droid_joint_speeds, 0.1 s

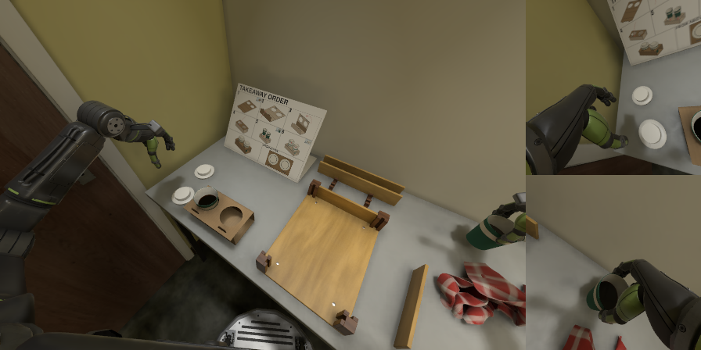R joints 67 96 -85 88 70 -40 37, 401 -636 919, -1 0 -100, 85 -52 -1, 69, tips 15 5 124, 24 88 125, 6 89 125, -10 42 58, -22 41 52. L joints 47 57 -32 95 56 -76 21, 553 369 990, 0 0 -100, -100 2 0, 73, tips 15 -3 125, 23 -91 126, 6 -91 126, -10 -40 66, -21 -39 60. Torso joints 443. Base. Camera 101 5 1411, 68 5 -74, 8 -100 0

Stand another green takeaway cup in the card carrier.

[0.10, 0.13, 0.20, 0.05, 0.35, -0.15, -0.54, 0.43, 0.000, 0.000, 0.000, 0.000, 0.000, 0.000, 0.000, 0.000, 0.000, 0.000, 0.000, 0.000, 0.000, 0.000, 0.000, 0.00, 0.00, 0.00, 0.01, 0.00, 0.00, 0.00, 0.24, 0.000, 0.000, 0.000, 0.000, 0.000, 0.000, 0.000, 0.000, 0.000, 0.000, 0.000, 0.000, 0.000, 0.000, 0.000, 0.000, 0.000, 0.000, 0.00]
